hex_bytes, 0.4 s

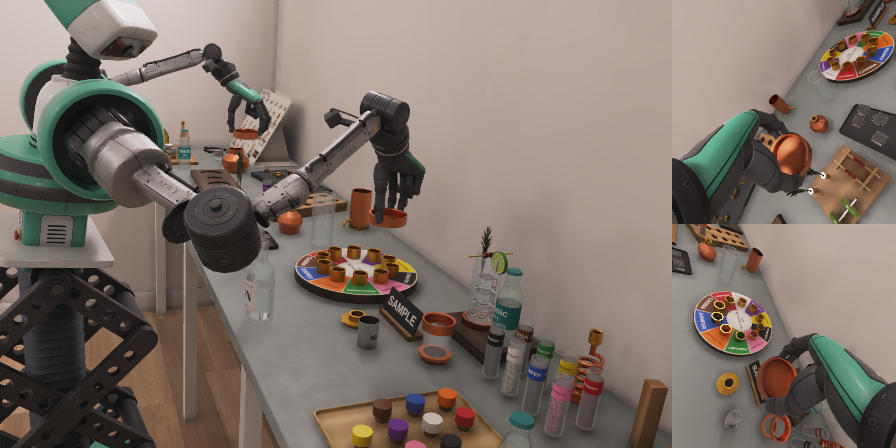R 122 322 1121, 0 100 0, 44 0 90, 65, tips 15 6 124, 24 85 126, 6 86 125, -10 43 56, -22 42 51. L -225 298 1752, 0 100 -1, -99 0 10, 65, tips 15 -5 124, 24 -84 125, 6 -85 125, -10 -43 56, -22 -42 51. Base. Camera 568, 2 30 95, 100 -7 0

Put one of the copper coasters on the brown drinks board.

8008008008008008007AB8008008008008008008008008008008008008008008008008008008008008007A080080080080080080080080080080080080080080080081DDBC8B6
